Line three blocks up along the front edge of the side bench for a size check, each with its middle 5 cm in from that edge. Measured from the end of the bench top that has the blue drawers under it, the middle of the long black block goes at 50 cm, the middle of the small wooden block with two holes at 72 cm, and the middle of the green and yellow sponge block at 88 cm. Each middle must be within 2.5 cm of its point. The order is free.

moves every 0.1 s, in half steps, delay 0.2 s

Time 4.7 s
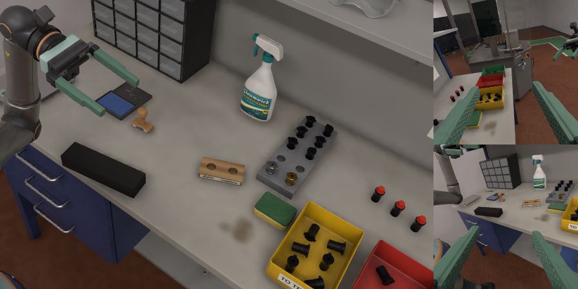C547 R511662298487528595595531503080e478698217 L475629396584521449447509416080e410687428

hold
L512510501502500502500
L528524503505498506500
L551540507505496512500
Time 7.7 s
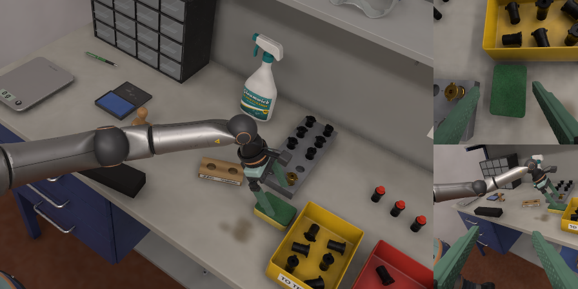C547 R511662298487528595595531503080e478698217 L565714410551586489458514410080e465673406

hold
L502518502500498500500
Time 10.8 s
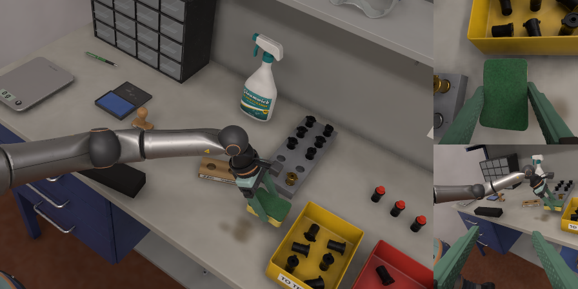C547 R511662297487528595595531503080e478698217 L559719407551586491459514410057e460679409

L418494459500504500500
L410500456
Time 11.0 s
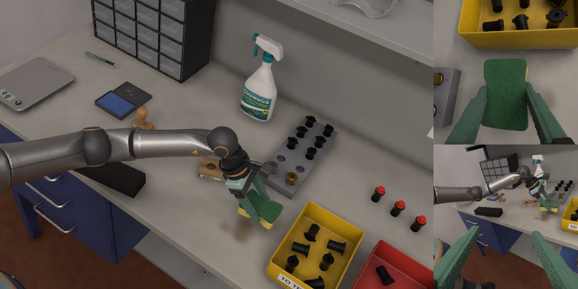C547 R511662298487528595595531503080e478698217 L553718404551586491459514410053e455682413

L408504456498504502500
L410510456498504502500
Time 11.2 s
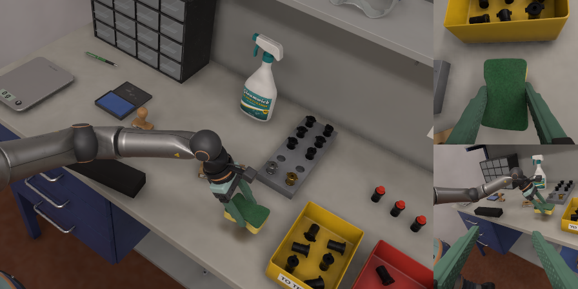C547 R511662297487528595595531504080e478698217 L546718400551585490458515410053e448684417

L424518463498504502500
L441526469
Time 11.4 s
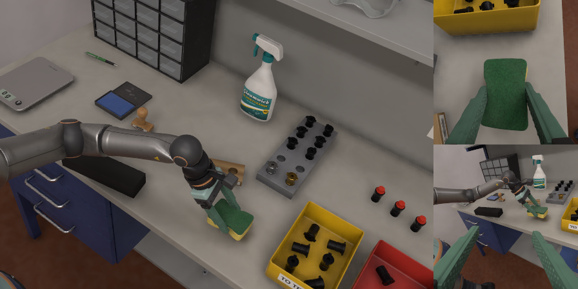C547 R511662298487528595595531504080e478698217 L536718395551586490457515411053e440686421

L462532479
L481532490
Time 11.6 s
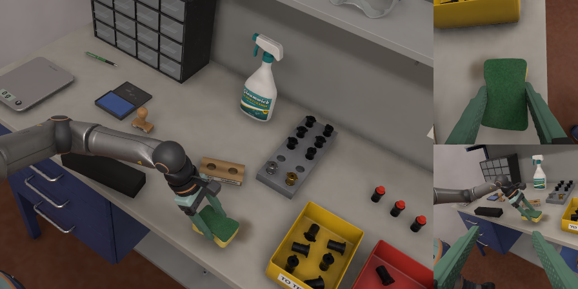C547 R511662298487528595595531504080e478698217 L526720390550586489456514411053e434686424

L494528497
L498524500
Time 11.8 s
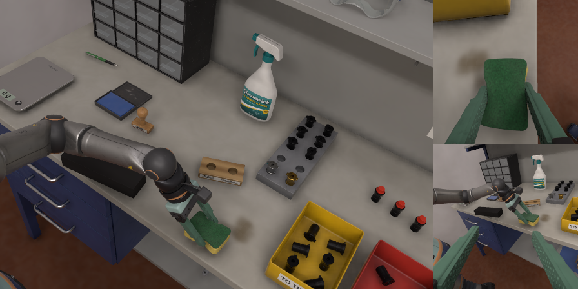C547 R511662298487528595595531504080e478698217 L523724388550586488456514412053e430687425

L500514500
L500506500500500500528
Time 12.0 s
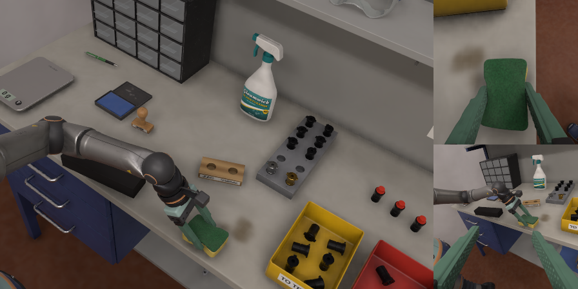C547 R511662298487528595595531503080e478698217 L522727388550586488455514412053e429688424

hold
hold
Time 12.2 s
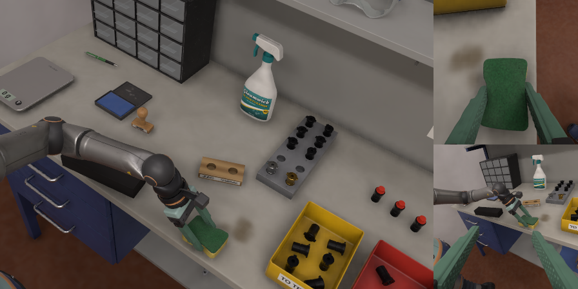C547 R511662298487528595595531503080e478698217 L522728388550586488455514412053e428688424

hold
hold
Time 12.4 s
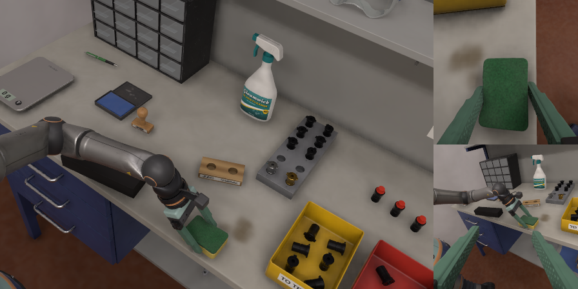C547 R511662298487528595595531503080e478698217 L522728388550586488455514412068e428688424

hold
hold
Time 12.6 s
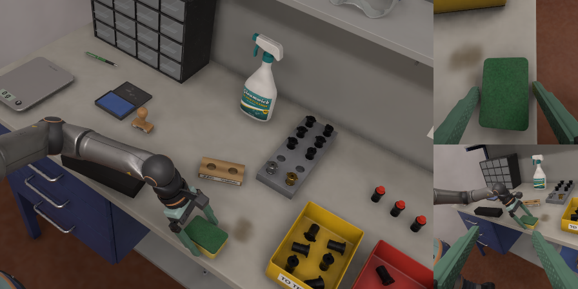C547 R511662298487528595595531503080e478698217 L522728388550586488455514412080e428688424

hold
L491478507
L479458514
L464442523
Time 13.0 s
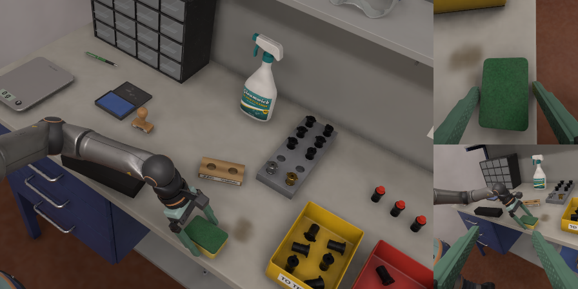C547 R511662298487528595595531503080e478698217 L522728388550586488455514412080e428688424

L451434531500500502500
L434448542498500504500
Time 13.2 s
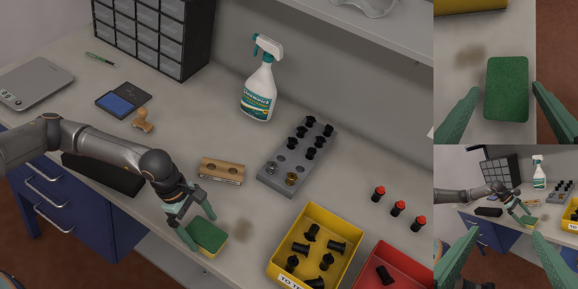C547 R511662298487528595595531503080e478698217 L520723389550586488456514412080e427686426

L422470549497500506500
L418488552497500506500
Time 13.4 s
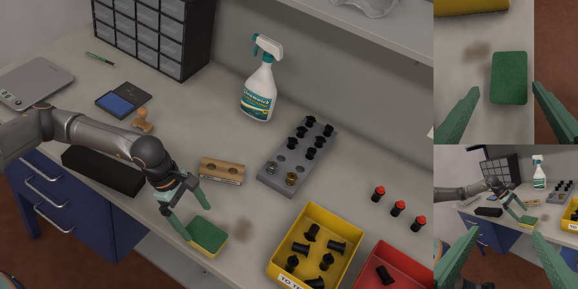C547 R511662298487528595595531503080e478698217 L515716393550586489456514411080e422681430

L422498549497498506500
L422502547497500506500
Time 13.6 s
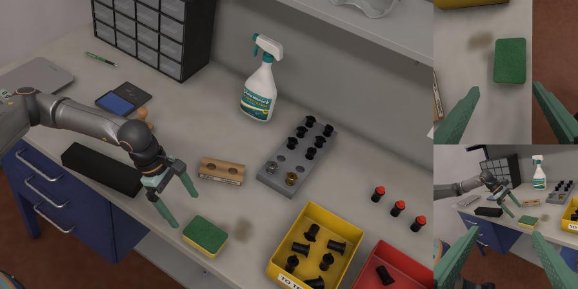C547 R511662298487528595595531504080e478698217 L506712398548587488456512411080e413673434

L420500552497500506500e434338482
L417500558499498506500
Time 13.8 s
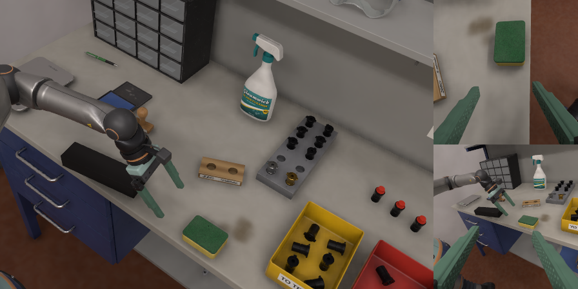C547 R511662298487528595595531504080e478698217 L497712403547588487456510411080e403659436

L415500560499496506500
L411500558497498506500
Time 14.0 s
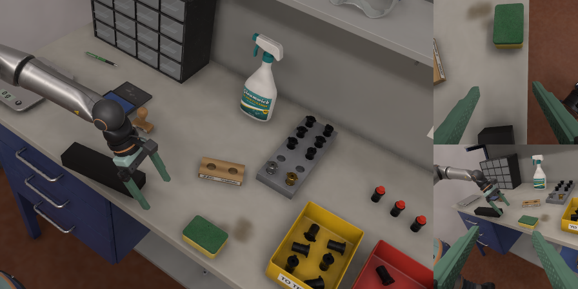C547 R511662297487528595595531504080e478698217 L489712408544588486455508411080e396640434

L413500556497500506500
L415502558499500506500
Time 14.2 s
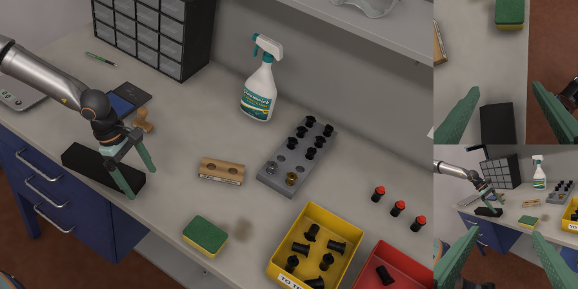C547 R511662298487528595595531504080e478698217 L479712415543589486457507410080e389629430

L415504556499498506500
L417506556497498506500
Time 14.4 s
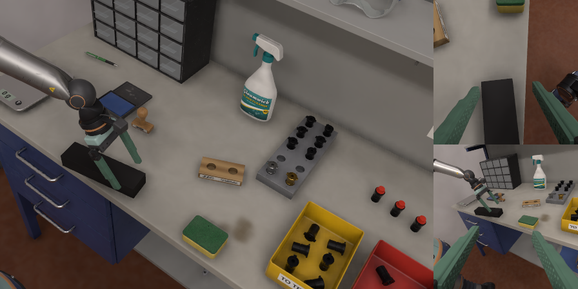C547 R511662298487528595595531504080e478698217 L472712420542590485457505410080e382624425

L417508554497500508500
L432510544
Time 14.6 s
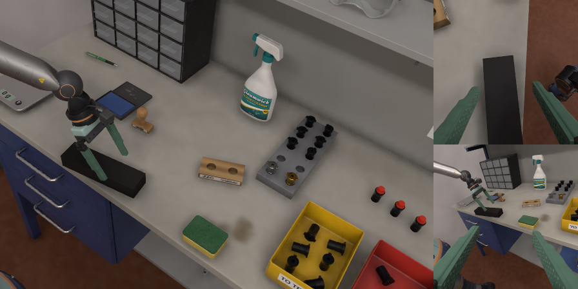C547 R511662298487528595595531504080e478698217 L460712427540590485458504409080e376622422

L453508530500500504500
L472506519
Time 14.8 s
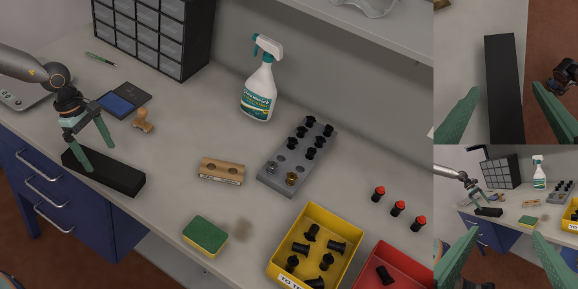C547 R511662298487528595595531504080e478698217 L451713433538591484458501409080e372622419

L489502507500500502500
hold
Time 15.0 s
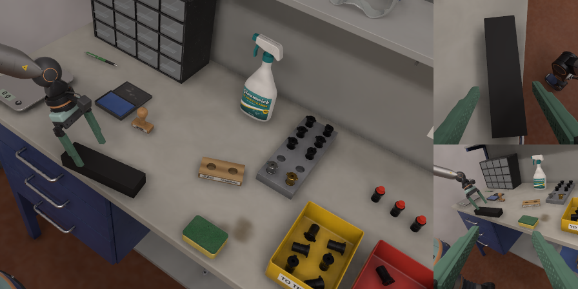C547 R511662298487528595595531503080e478698217 L445714437537592483458500409080e369623418

hold
L504502500
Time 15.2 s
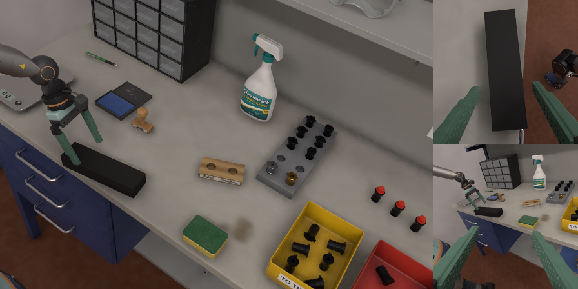C547 R511662298487528595595531503080e478698217 L443714438536592483458500409080e369623417

L517514492
L531528485
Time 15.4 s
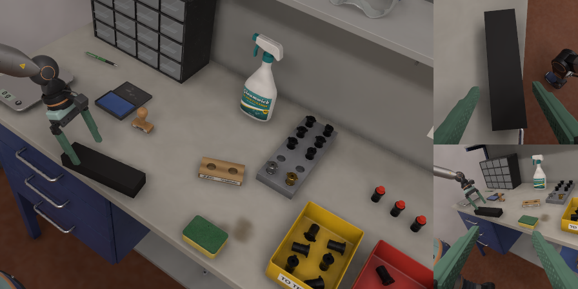C547 R511662298487528595595531503080e478698217 L443714438536592483458500409080e369623417

L535538483
L533538485
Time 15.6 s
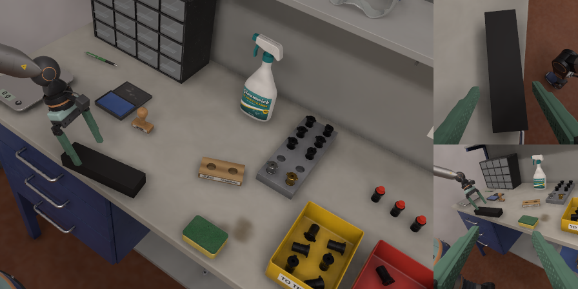C547 R511662297487528595595531503080e478698217 L445715437536592484458500409080e370623418

L529532487
L521526488
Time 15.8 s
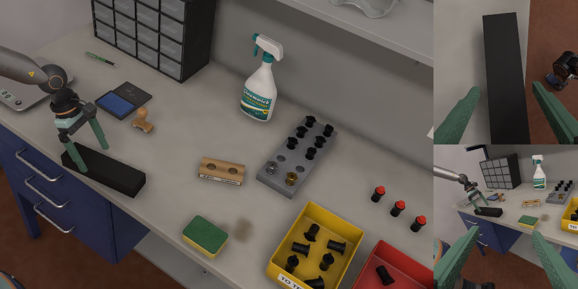C547 R511662298487528595595531503080e478698217 L449719435536592483458500409080e373625421

L511516493500498500500
hold
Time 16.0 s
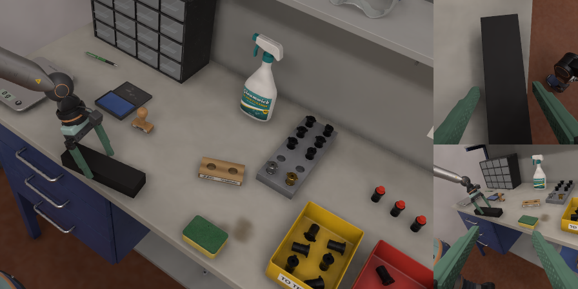C547 R511662298487528595595531503080e478698217 L452723434536592483458500409080e377626424

hold
L500500500500500500468
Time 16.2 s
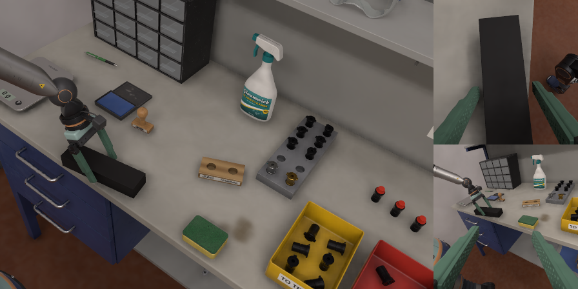C547 R511662298487528595595531503080e478698217 L454725433536592484458500409080e378627425

hold
hold
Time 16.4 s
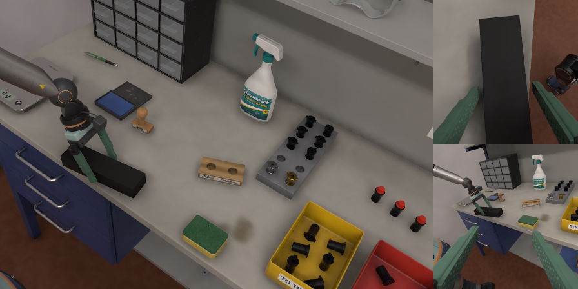C547 R511662298487528595595531503080e478698217 L454725433536592484459500409080e378627425

hold
hold
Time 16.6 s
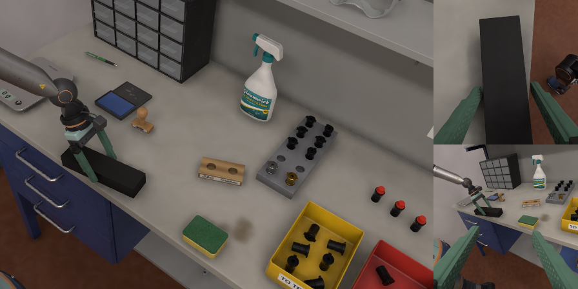C547 R511662298487528595595531503080e478698217 L454725433536592484459500409070e378627425

hold
L500498500500500500490
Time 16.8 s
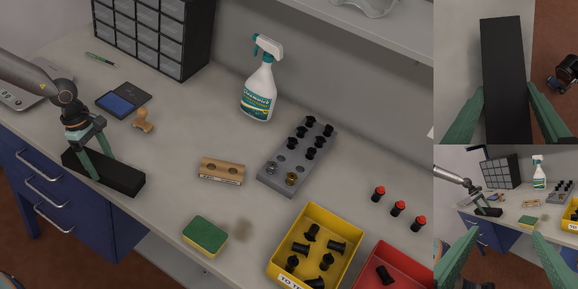C547 R511662298487528595595531503080e478698217 L454725433536592484459500409060e378627425

L498486502
L496472504
L493460511
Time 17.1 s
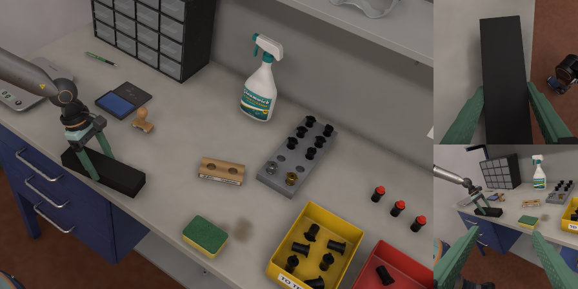C547 R511662298487528595595531503080e478698217 L454725433536592484459500409060e378627425

L487456515
L489470513
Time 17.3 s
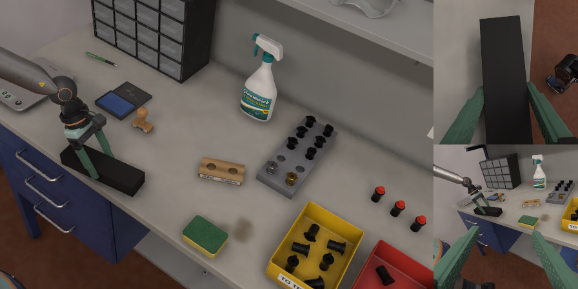C547 R511662298487528595595531503080e478698217 L453723433536592484459500409060e377626424

hold
L500496500
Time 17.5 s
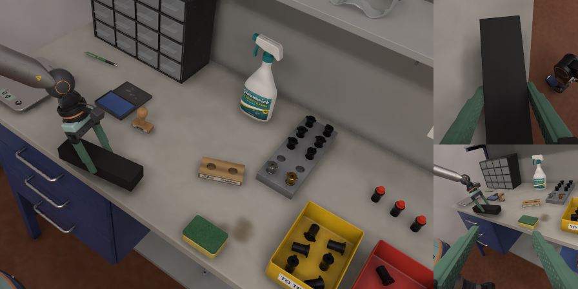C547 R511662298487528595595531503080e478698217 L452719435536592484459500409060e375625422

hold
L498494502500502500500
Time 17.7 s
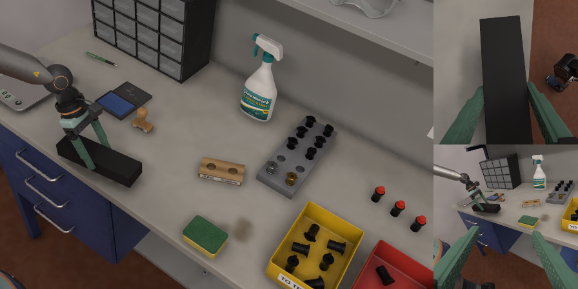C547 R511662298487528595595531503080e478698217 L451718436536592484459500409060e375624422

L491496509500508500500
L482498518500514498500
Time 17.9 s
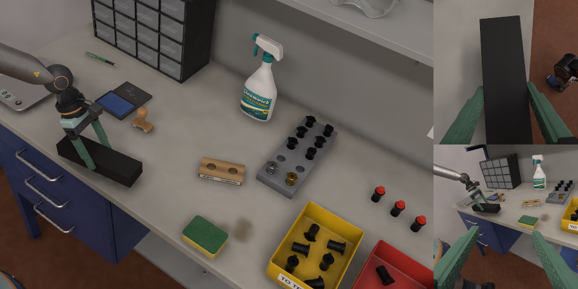C547 R511662298487528595595531503080e478698217 L451718436536592484459500409060e375624422

L472506527500518498500
L471512529500520500500
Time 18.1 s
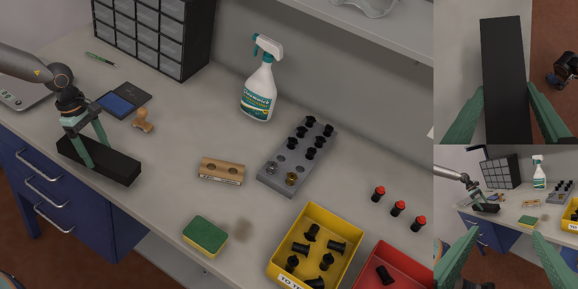C547 R511662298487528595595531503080e478698217 L450718437535592482455500411060e374625422

L478518522500516500500
L489522513502508500500
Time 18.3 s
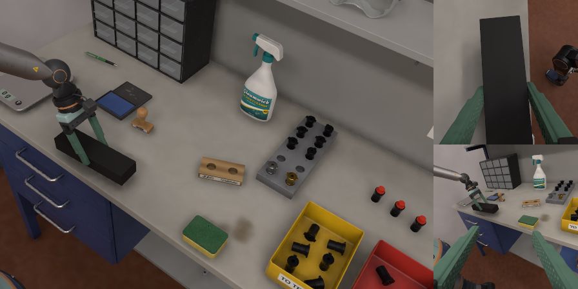C547 R511662298487528595595531503080e478698217 L447719440534592479448500414060e373627422

L494522505
L496518500
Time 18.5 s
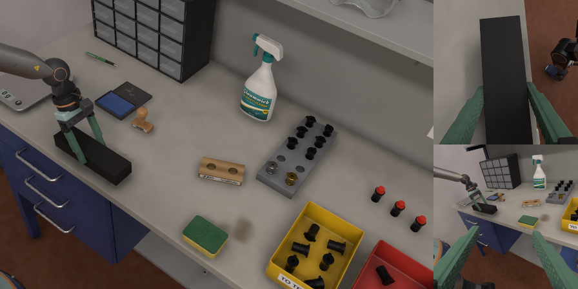C547 R511662298487528595595531503080e478698217 L445722442533592477444500417060e373629423

L498508500
L500504500500500500520
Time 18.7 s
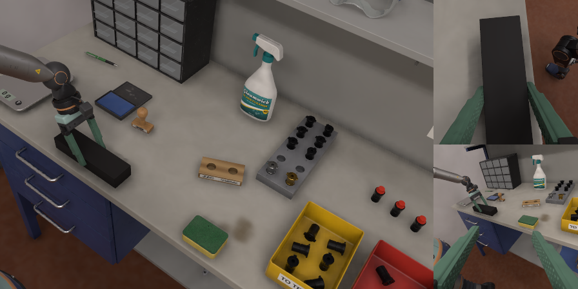C547 R511662298487528595595531503080e478698217 L445724442533592478444500417060e374630424

hold
hold
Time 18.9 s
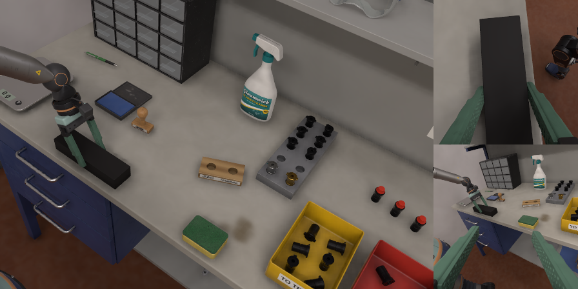C547 R511662298487528595595531503080e478698217 L444725442532592478444500417060e374631424

hold
hold
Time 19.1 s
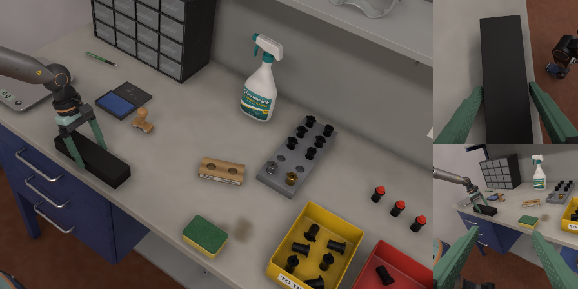C547 R511662297487528595595531503080e478698217 L444725443532592478444500417070e375631425

hold
L500500500
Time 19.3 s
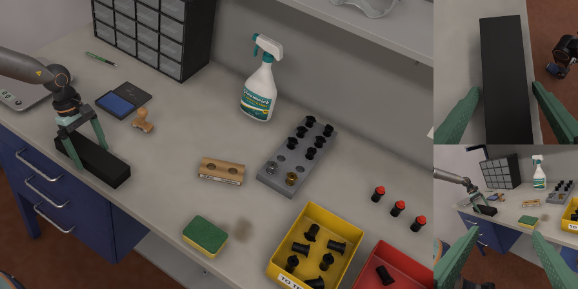C547 R511662298487528595595531503080e478698217 L444726442532592478444500417080e375631425

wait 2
L509478493
L523456486
L544440480500498500500e500492496
